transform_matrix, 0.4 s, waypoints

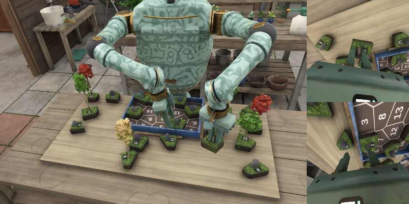R 491 63 119, -1 28 -96, -100 -3 1, 52. L 585 243 137, 1 1 -100, -50 -87 -1, 16. Base. Camera 1210 227 794, -75 -24 -62, -24 97 -9
right matrix: 0.027 -1.000 -0.013 0.491 -0.960 -0.030 0.279 0.063 -0.279 0.005 -0.960 0.119; gripper: 0.052
left matrix: 0.865 -0.501 0.005 0.585 -0.501 -0.865 0.010 0.243 0.000 -0.011 -1.000 0.137; gripper: 0.016
base: 0.000 0.000 0.000

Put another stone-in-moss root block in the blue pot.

right matrix: 0.048 -0.998 -0.027 0.539 -0.861 -0.056 0.505 0.035 -0.506 -0.001 -0.863 0.109
left matrix: 0.567 -0.823 -0.005 0.470 -0.823 -0.567 0.008 0.143 -0.009 0.000 -1.000 0.161; gripper: 0.000
